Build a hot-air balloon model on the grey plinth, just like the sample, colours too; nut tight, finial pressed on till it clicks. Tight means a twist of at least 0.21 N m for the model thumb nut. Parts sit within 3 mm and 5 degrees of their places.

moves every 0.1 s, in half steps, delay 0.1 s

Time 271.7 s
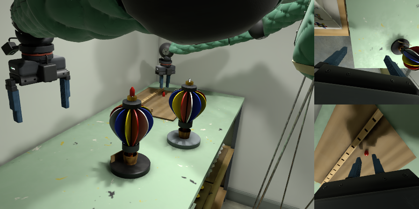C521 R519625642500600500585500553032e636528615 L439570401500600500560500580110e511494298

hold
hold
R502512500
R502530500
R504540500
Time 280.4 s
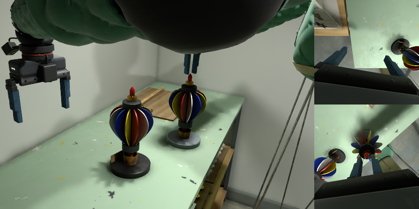C521 R537565507500600501584500554026e613527606 L439570401500600500560500580110e511495298

R514480503500430500497e493464512
R524494507500410500500e503468516
R535504512500402500495e513466521
R547520520500398498500e529472526
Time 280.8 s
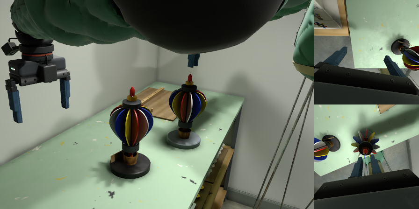C521 R539560507499600501553500585023e612518610 L439570401501600500560500580110e511495298

R553536523500396498500e540478528
R545560526500398500500e541488522
R529578526500402500497e531494514
R511574521500422498507
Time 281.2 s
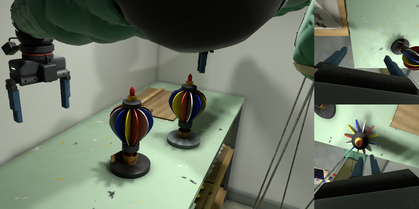C521 R548568512499600501482499598021e620513616 L439570401500600500560500580110e511495298

R499560516500444500500
R496532508500470500500
R502510502
hold
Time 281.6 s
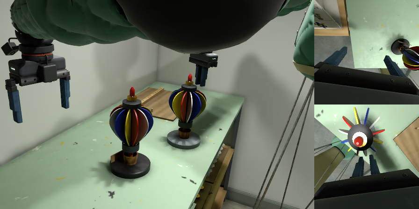C521 R549581516500600500443500582018e623514617 L438570401501600500560500580110e511496298

hold
hold
hold
hold
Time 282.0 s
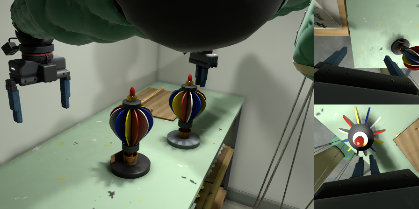C521 R549581515500600500442500582018e623514617 L439570401500600500560500580110e511495298

R502514500
R502530502
R504542502
R504542502
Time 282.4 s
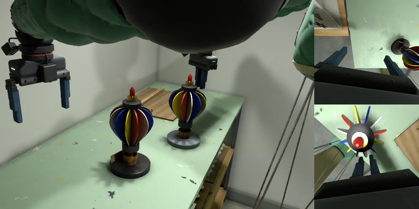C521 R549584515500600500442500582018e623515616 L439570401501600500560500580110e511496298

R504538500
R504532500
R502518500
R502504500
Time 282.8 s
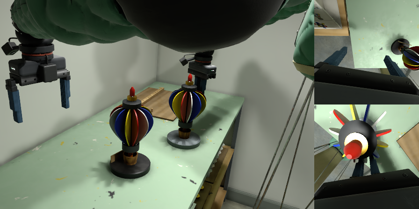C521 R549593516500600500442500582018e624520615 L439570401500600500560500580110e511495298

hold
R504498500500498502490
hold
R504498502500500500500
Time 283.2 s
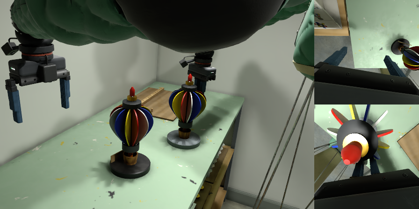C521 R549593515500600500442500582018e625520615 L439570401500600500560500580110e511495298

hold
hold
R502496500
hold
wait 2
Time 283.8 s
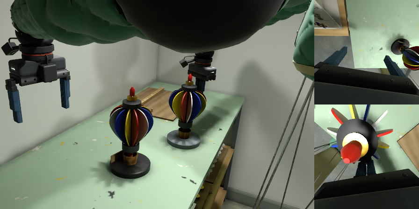C521 R549593516500600500442500582005e625520615 L439570401500600500560500580110e511495298

R502498500500500500509
hold
hold
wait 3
R504486502
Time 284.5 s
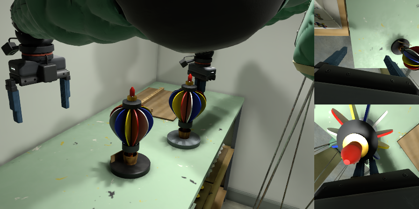C521 R549593515500600500442500582014e624520615 L439570401500600500560500580110e511495298

R504466502e490480505
R504446500e486470507
R502432500
R500430500500500500504
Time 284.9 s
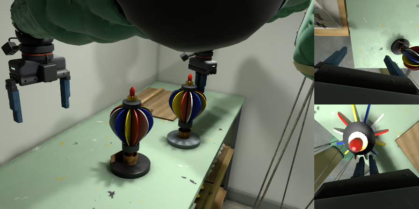C521 R549586516500600500442500582014e624517616 L439570401500600500560500580110e511495298

R498434502
R476446505500500500513
R443454515
R413462521498500500515
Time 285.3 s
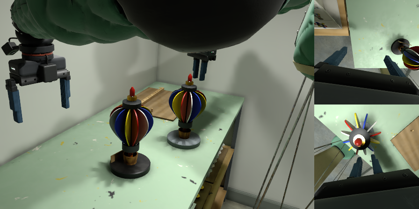C521 R545573516500600501442499581027e622510617 L439570401500600500560500580110e511495298

R397462526e441470483
R387458526500500500516
R385454528
R399458525500500502508
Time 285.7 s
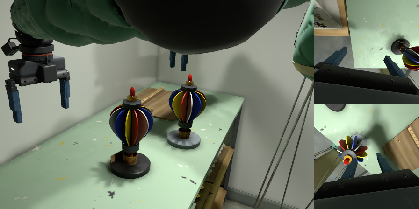C521 R523566522501600500442500581058e611504614 L438570401501600500560500580110e511496298

R417464522
R451478513
hold
R498496502
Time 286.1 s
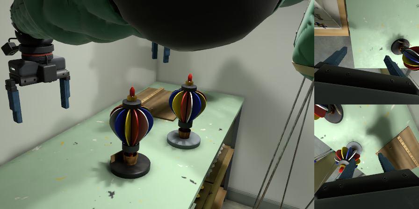C521 R507560525500600500442500581066e602501610 L439570401501600500560500580110e511495298

hold
hold
hold
hold
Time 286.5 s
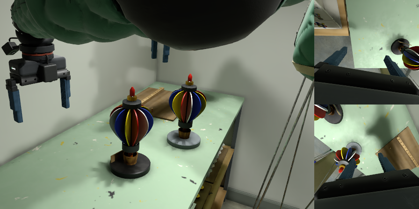C521 R507560525500600500442500581066e602500610 L439570401500600500560500580110e511495298

hold
hold
hold
hold
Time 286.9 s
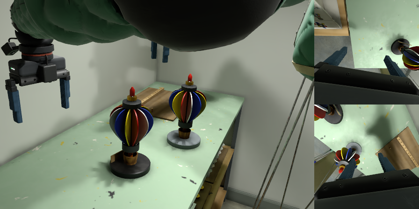C521 R507560525500600500442500581066e601500610 L439570401501600500560500580110e511495298

hold
hold
hold
hold
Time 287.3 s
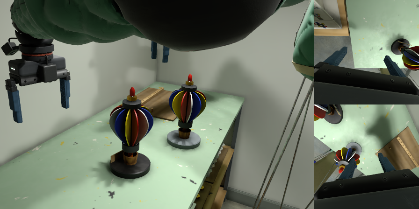C521 R507560525500600500442500581066e601500610 L439570401501600500560500580110e511495298

done
